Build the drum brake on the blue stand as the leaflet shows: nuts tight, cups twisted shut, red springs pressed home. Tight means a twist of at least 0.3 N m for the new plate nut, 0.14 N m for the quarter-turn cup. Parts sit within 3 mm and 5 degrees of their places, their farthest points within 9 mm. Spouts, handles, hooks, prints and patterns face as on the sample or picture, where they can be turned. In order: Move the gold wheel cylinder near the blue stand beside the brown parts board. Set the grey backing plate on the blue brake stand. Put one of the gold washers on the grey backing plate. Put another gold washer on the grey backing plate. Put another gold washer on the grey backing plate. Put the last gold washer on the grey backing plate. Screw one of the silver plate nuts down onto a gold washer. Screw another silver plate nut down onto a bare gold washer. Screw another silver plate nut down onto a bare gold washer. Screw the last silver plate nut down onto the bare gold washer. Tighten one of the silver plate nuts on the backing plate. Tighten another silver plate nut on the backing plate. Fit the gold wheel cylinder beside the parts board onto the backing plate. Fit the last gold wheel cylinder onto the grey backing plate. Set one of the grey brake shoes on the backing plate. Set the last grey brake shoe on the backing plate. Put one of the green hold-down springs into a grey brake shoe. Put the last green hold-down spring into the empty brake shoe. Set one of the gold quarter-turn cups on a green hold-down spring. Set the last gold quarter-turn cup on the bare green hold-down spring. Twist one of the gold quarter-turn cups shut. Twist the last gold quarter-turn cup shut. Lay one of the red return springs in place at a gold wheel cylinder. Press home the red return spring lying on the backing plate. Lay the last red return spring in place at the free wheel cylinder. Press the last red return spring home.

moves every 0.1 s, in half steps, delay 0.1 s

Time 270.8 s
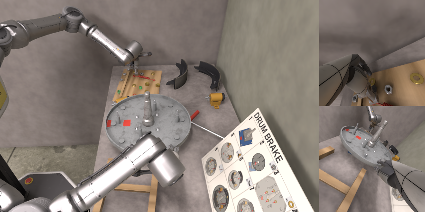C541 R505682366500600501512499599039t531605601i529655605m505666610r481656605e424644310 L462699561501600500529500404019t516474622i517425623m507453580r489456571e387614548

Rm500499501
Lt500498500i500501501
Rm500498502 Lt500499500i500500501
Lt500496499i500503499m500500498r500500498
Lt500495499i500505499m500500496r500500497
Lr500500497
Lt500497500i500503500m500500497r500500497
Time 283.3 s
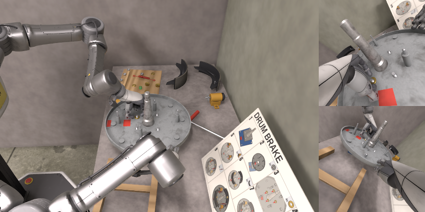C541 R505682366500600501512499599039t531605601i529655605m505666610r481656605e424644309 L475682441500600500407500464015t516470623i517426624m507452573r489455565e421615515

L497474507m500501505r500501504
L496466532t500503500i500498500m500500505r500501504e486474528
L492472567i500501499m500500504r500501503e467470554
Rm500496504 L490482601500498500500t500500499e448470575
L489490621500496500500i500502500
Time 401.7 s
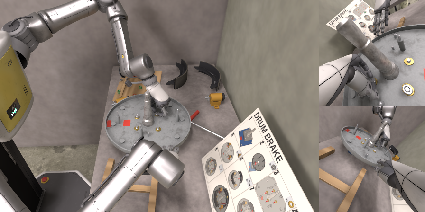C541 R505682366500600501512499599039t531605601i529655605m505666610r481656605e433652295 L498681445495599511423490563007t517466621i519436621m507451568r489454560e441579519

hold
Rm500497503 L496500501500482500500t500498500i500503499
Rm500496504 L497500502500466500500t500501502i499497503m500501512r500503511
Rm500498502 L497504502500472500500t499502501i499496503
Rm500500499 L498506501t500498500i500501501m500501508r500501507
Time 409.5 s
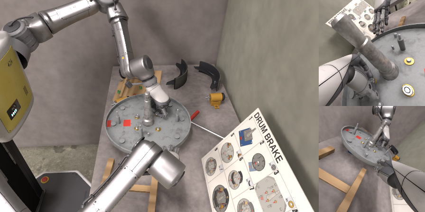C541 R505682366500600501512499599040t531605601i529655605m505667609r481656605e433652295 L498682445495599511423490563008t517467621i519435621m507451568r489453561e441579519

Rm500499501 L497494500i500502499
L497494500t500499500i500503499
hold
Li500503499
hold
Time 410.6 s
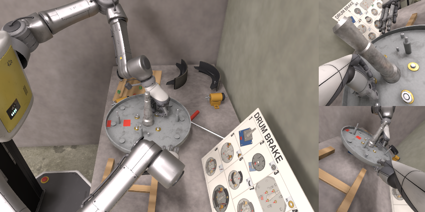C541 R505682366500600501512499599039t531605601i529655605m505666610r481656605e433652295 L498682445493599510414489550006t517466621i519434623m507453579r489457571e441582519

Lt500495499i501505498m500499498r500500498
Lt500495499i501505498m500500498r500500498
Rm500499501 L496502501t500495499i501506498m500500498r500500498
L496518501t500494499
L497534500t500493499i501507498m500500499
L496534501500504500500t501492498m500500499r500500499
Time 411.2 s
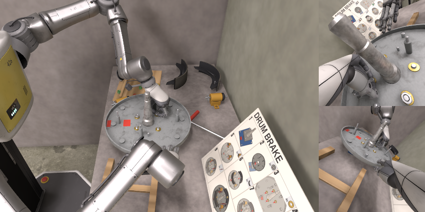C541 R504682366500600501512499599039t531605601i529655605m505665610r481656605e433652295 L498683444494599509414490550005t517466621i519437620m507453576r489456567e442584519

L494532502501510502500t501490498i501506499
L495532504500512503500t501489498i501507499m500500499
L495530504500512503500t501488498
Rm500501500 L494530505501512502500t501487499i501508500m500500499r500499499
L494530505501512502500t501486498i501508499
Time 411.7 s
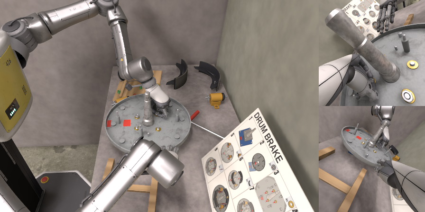C541 R504682366500600501512499599039t531605601i529655605m505666610r481656605e433652295 L498683444495599509419491557006t517467620i519438619m507453575r489456566e442583519

L494530505502512503500t501486498i501509499m500500499
L494530505501510502500t501485498i501510498r500500499
Rm500496504 Lt501484498m500500499
L495530506501504502500t501483497i502511497
Rm500498502 Lt501482497i502512497
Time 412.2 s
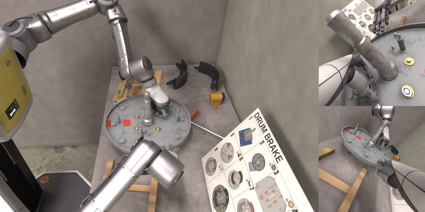C541 R504682366500600501512499599039t531605601i529655605m505665611r481656605e433652295 L498683444496599510422491562006t517467620i519438619m507453574r489455565e442582519

Rm500501498 Lt501482496i502513496m500500499
Lt501481496r500500499
Lt501480496i502514496
Lt502479495i503515495
Rm500500501 Lt502479495m500500499
L495526506t501484496i501512496
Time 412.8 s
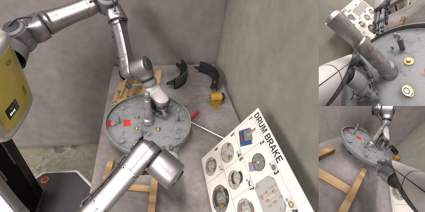C541 R504682366500600501512499599039t531605601i529655605m505666609r481656605e433652295 L498683444496599510423491563006t517467620i522438620m507453573r489455564e442582519

L495510506t500495500i497504499
Rm500500499 L497494507t500501500i497498500m500500501e500484493
Rm500501498 L500490510t500501500i499499500
Rm499500500 L501490509
Rm499498502 L499492508t500499500
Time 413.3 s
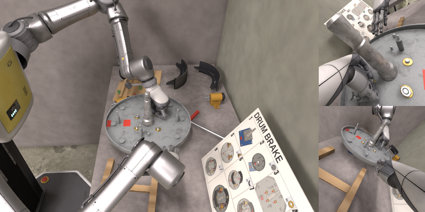C541 R505682366500600501512499599040t531605601i529655605m505667608r481656605e433652295 L497682444495599510423489563007t517468620i520437620m507453573r489455564e441579518

Rm500498502
L498496504t500499500
L497496502t500498500i500503499
Rm500499501 L497496502i500504499
Rm500499502 Li500504498
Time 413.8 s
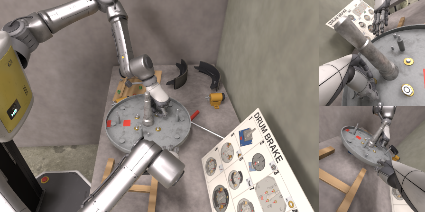C541 R505682366500600501512499599039t531605601i529655605m505666609r481656605e433652295 L498681444495599511423490563005t517466620i519436621m507453573r489455564e441578518

Li501505498
hold
Rm500499501 Li501505497
Li501506497
L497500502500496500500t500498499
L497498502500482500500i501507497
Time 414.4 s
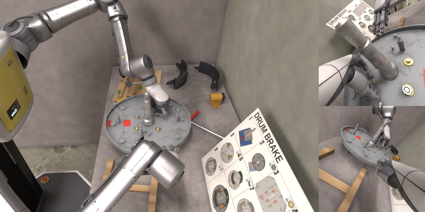C541 R505682366500600501512499599039t531605601i529655605m505666610r481656605e433652295 L498681444495599510423490563005t517466620i519436620m507453573r489455564e441578518

L497500502500468500500t500499501i500501501m499500507r500501507
L497502502500474500500t500491499i501507498m500500505r500501505
L497506502t501482495i503515493m500499500r500500501
Lt503472488i505524485m500500497r500500497
L497508502t503471486i505526483m500500497r500500497
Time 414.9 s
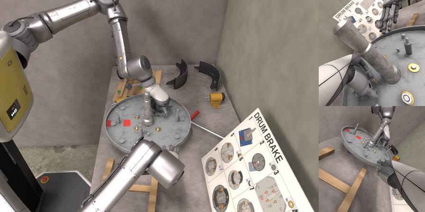C541 R505682366500600501512499599039t531605601i529655605m504666610r481656605e433652295 L498681445493599510414490550004t517464621i520436621m507453575r489456567e441581519

L497526502500500500500t503469485i505528482m500500497r500500497
L497542502t504469485m500500497r500499497
Rm501499501 L495544504501504502500t504468485m500500497r500499497
Rm501500500 L495540504500510503500t503468485m500500497r500499497
L495532504500512503500t504468486i506527484m500500497
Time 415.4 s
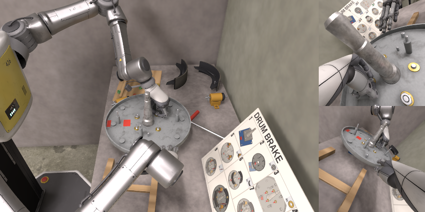C541 R504682366501600501512499599039t531605601i529655605m505665611r481656605e433652295 L498683444495599510414491551005t517466620i519437620m507453571r489455563e442584519

L495532504501512502500t504468486m500499498r500499498
Rm499500500 L495530504502512503500t504467486m500499498
L496530505502512503500t504467486r500499499
L496530505500514503500t504467486
L496530505501514502500t504467486
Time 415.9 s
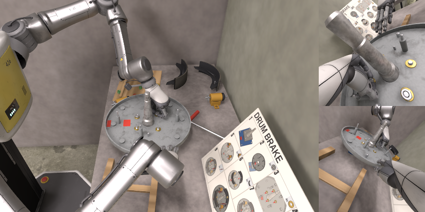C541 R504682366500600501512499599039t531605601i529655605m505666610r481656605e433652295 L498683444496599510420491560005t517466620i519437620m507452568r489454560e442582519

Lt504467486
Lt504467486i506527484
Lt504467486
Lt504467486
Lt504467486
Lt504467486
Lt504467486
Lt504467486
L496528505t502475491i504521489
L496512505t501491498i502508497e504494492
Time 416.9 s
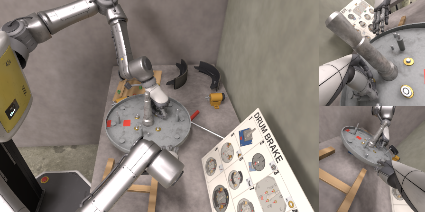C541 R504682366500600501512499599039t531605601i529655605m505666610r481656605e433652295 L498683444496599510422490562006t517466620i519437620m507452568r489454560e442582518

L496496505t500501500i500500501e500480493
L496492505t500501500i499500500
Rm500499501 L496492505i499500500
Li500501499
hold
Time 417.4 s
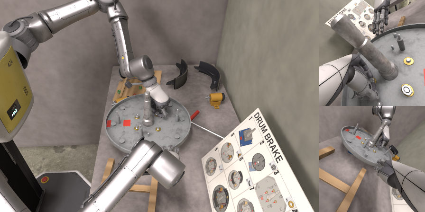C541 R505682366500600501512499599039t531605601i529655605m505666610r481656605e433652295 L498682445495599511423489563008t517467620i519435621m507452568r489454560e441579518

L497494500t500499500
Lt500498500i500503498
Li501504498
L497498502
Rm500499501
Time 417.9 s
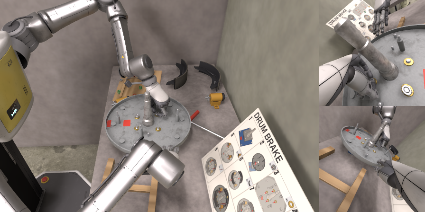C541 R505682366500600501512499599039t531605601i529655605m505666610r481656605e433652295 L498681444495599511423489563005t517465621i519436620m507452568r489454560e441578518

Li500503499
Li500504499
hold
L497500502500496500500
L497500502500470500500
L498502504500440500500
L498502504500426500500i501504498e514532492
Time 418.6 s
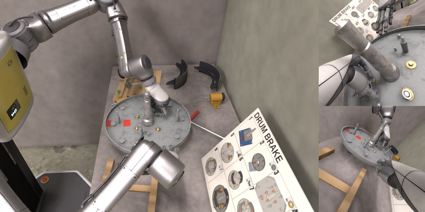C541 R505682366500600501512499599039t531605601i529655605m505666610r481656605e433652295 L498681445493599510412489546005t517465621i519436621m507452568r489454560e442581519

Rm500499502 L497500502500424500500
L497500502500422500500e524514468
L495500504500426500500t499503501i499498502m500501513r500503511
Rm499500500 L496504505502452499500t500495500i500503501m500501511r500503510
L496506505t501486496i502512496m500500505r500501505
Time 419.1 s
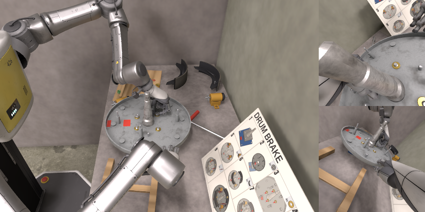C541 R505682366500600501512499599040t531605601i529655605m504666610r481656605e433652295 L498681444489599504401489487005t517465621i519435622m507453578r489457569e446584513

L495506504t502475490i504522487m500500497r500499497
Lt503469485i505528481
Lt503470485i505528481m500500497r500500497
Rm501500500 Lt504468484i506530480m500500497r500499497
Lt504468484m500500497
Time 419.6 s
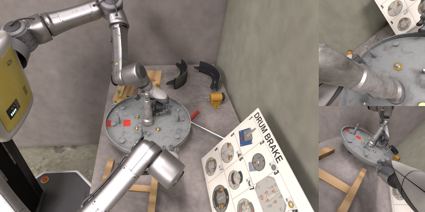C541 R505682366500600501512499599040t531605601i529655605m504667609r481656605e433652295 L498681445489599504401490487004t517464622i519435622m507453573r489455564e446585512

Rm501500500 Lt504468484i506530480m500500497r500499497
L497516502t504468484m500500497r500499497
L497526502t504468484m500499497
Rm500498501 L495528504498504501500t504468484
Rm500499501 L495526504500510503500t504467484i506529482
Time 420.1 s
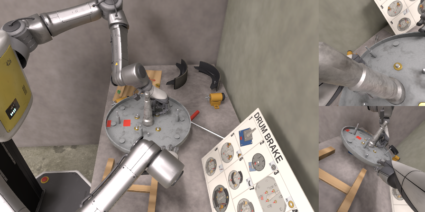C541 R504682366500600501512499599039t531605601i529655605m505666610r481656605e433652295 L498681445490599504401490489005t517465622i519435621m507452568r489454561e446586512

L494526502t504467484m500499499
L494524502501504502500t504467484
L494524502t504467484
Lt504467484
Rm499499500 Lt504467484
Lt504467484
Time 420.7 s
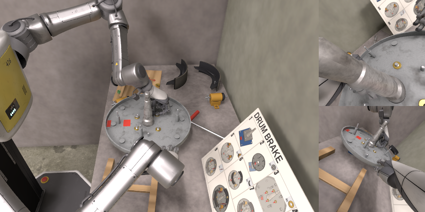C541 R504682366500600501512499599039t531605601i529655605m505666610r481656605e433652295 L498682445490599505401491491006t517465622i519435621m507451568r489454561e446586513

L494522502t503474489i505523488
Rm500500501 L494512502t501491497i502508497e502502496
Rm500499502 L494502502t500501500i500500501e500494497
Rm500499502 L494500502i500499500
Rm500499501
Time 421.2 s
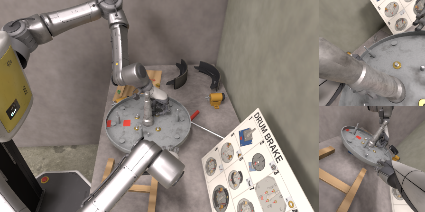C541 R505682366500600501512499599039t531605601i529655605m505666610r481656605e433652295 L498681445489599505401489492006t517465621i519435622m507451568r489454561e446584512

Lt500501500
L497496502t500501500
hold
L498494501
hold
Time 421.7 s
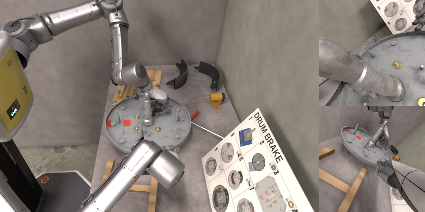C541 R505682366500600501512499599039t531605601i529655605m505666610r481656605e433652295 L497681445489599505401489492008t517467621i519434622m507451568r489454561e446584513

hold
hold
L497498500504526499500
Rm500499501 L499498498510554500500
L497498500509568499500e489488513
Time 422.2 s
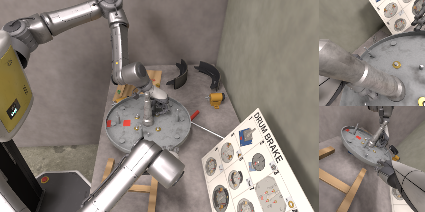C541 R505682366500600501512499599039t531605601i529655605m505666610r481656605e433652295 L497681445490599508401490503008t517467621i519434622m507451568r489454561e445583514

L498500501502564499500t500500501i499498502m500502513r500503511
L497502502500542500500t500499500i500499501
Rm499499502 L498504501t501492498i501506498m500501507r500501506
Lt500498500i500501501m499499503r500500502
Lt500501500i500498501
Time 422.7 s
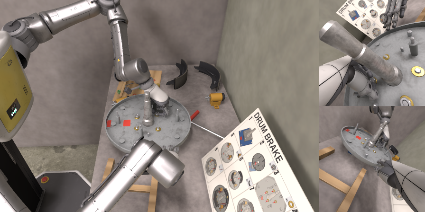C541 R505682366500600501512499599039t531605601i529655605m504666610r481656605e433652295 L498682445494599514408489539004t517465621i519435622m507453579r489456570e443582516

Lt501488497i502510496m500500499r500500499
Rm500498502 Lt502475490i504523487m500500496r500500497
L498500501t503472487i505525484r500500497
Rm500498501 L498504501t503471486i505526482m500500497r500500497
Rm500500499 L498514501t503470485i505528481m500500497r500500497
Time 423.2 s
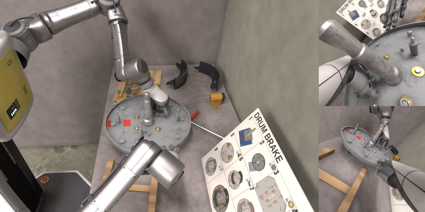C541 R505682366500600501512499599039t531605601i529655605m504665611r481656605e433652295 L498681445494599514408489539003t517463621i519436622m507453576r489457567e443582517

Rm501500500 L498526501500500500500t503469485m500500497r500500497
Rm501499501 L498528501498506501500t504469485m500500497r500499497
Rm501500500 L497526502500512503500t504469485i506527482m500500497r500499497
L497524502500514503500t504468486m500500497r500499497
L497524502501514502500t504468486i506526483m500500497
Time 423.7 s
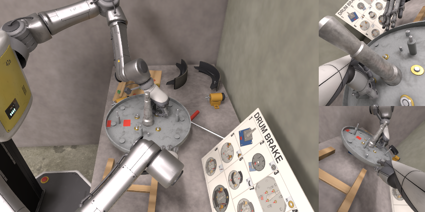C541 R504682366500600501512499599039t531605601i529655605m505665610r481656605e433652295 L498682445496599514411490544004t517465621i519436621m507453571r489456563e443583518

Rm499500501 L496524501501516502500t504468486m500499497r500499498
L496522501501516502500t504468485i506526484
Rm499500501 L496522501500516503500t504468485m500499499r500498499
L497522502500516503500t504468485
Rm500498502 L497522502501516502500t504468485e506500491
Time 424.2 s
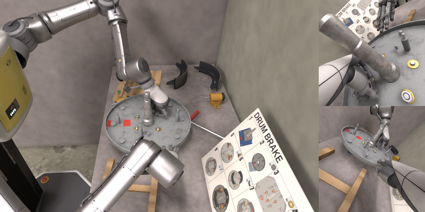C541 R504682366500600501512499599040t531605601i529655605m504666610r481656605e433652295 L498682445498599514418491556005t517465621i519437620m507452568r489453560e442583518

Rm500496503 L497522502501518502500t504468485e506500491
Rm500497502 L497522502502518503500t504467485e505502494
Rm500501499 L497522502501518502500t504467485e505506494
Rm500500499 L498522504501518502500t504467485e505506494
Rm500501499 L498522504501516502500t504467485
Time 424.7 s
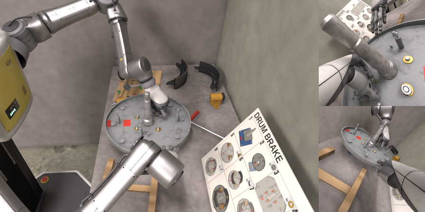C541 R504682366500600501512499599039t531605601i529655605m504666610r481656605e433652295 L498682444500599514425491565005t517466621i519437621m507452568r489453560e442580517

L498522504500512503500t504467485
Lt504467485
Lt504467485
L499522506501502502500t504467485
Lt504467485
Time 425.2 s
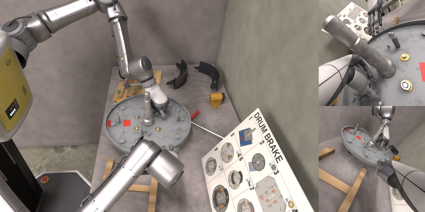C541 R504682366500600501512499599039t531605601i529655605m504666609r481656605e433652295 L498682444501599514429491569006t517466621i519436621m507452568r489453560e442579517

Lt504467485
L499520506t502474490i504521489
L499508506t501491498i502508497
L499496506t500501500i500500501
L499494506i500499500
Rm500499501 Lt500501500
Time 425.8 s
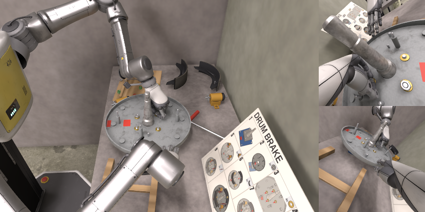C541 R505682366500600501512499599040t531605601i529655605m505666609r481656605e433652295 L498682444500599514429490570006t517466621i519436622m507452568r489453560e442578517

L498496504t500501500
hold
Rm500499501 L500494503
L500494503
Li499501499
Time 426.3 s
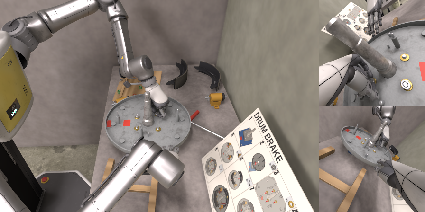C541 R505682366500600501512499599039t531605601i529655605m505666610r481656605e433652295 L498681444500599514429490570008t517467621i519435622m507452568r489453560e442577517

Rm500499501
Rm500499502
Lt500501499
hold
Rm500500501
Rm499500500
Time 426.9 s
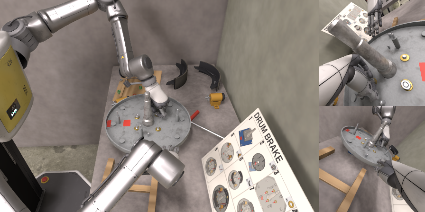C541 R505682366500600501512499599039t531605601i529655605m505666610r481656605e433652295 L498681444500599515429490570009t517468620i519435621m507452568r489453560e442577517

Le498518511
Le496548525
Rm500499501 Lt500500501e491564536
Rm500499500 Le490570534
Rm500501498 L498498501e489576533
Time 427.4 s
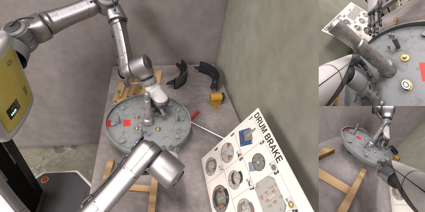C541 R505682366500600501512499599039t531605601i529655605m504665612r481656605e433652295 L498681445500599515429490570009t517468621i519435621m507452568r489453560e440588524

Rm500501498 Lt500499500e488584528
Rm500501497 Le487586527
Rm500501497 Le487590517
Rm500501497 Le485592513
Rm500501496 Le486594505
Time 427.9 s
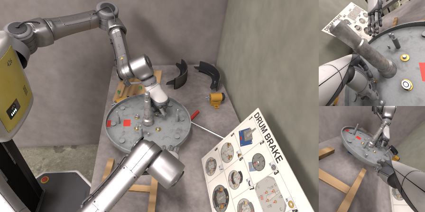C541 R505682366501600501512499599039t531605601i529655605m505664612r481656605e433651295 L498681445500599514429490570009t517468621i519435621m507452568r489453560e435610530

Rm500502495 Li500501500e488576501
Rm501502495 L498500501
Rm500501499
Rm500499502
Rm500498504 Lt500499500
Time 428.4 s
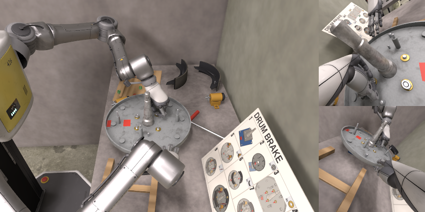C541 R505682366500600501512499599040t531605601i529655605m505667607r481656605e433652295 L498681445500599515429490570008t517468621i519435621m507452568r489453560e434619531

L498500501
R500500503 L500484503t501498499
R504502505498498501500 L498462504
L497436510
L496420518i500499500
